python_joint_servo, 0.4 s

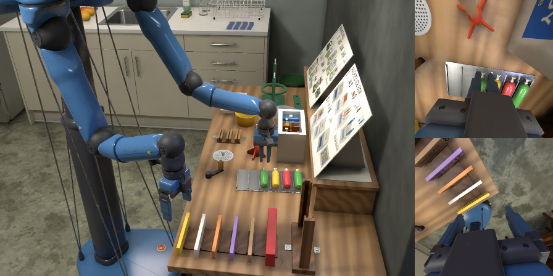R joints 4 16 98 0 -114 -4, 519 -248 195, 0 0 -100, 0 -100 0, 94. L joints 8 24 62 0 -86 106, 570 285 66, 0 0 -100, 91 41 0, 16. Torso joints 841. Base. Camera 1141 -1042 1063, -45 72 -53, 86 52 -3
right.servo_j([0.074, 0.276, 1.706, 0.000, -1.982, -0.074])
right.gripper.move(0.094)
left.servo_j([0.141, 0.415, 1.087, 0.004, -1.500, 1.846])
left.gripper.move(0.016)
torso.move(0.841)
base.move(0.000, 0.000, 0.000)

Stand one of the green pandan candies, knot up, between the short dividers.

left.servo_j([0.142, 0.440, 0.940, 0.004, -1.377, 1.854])
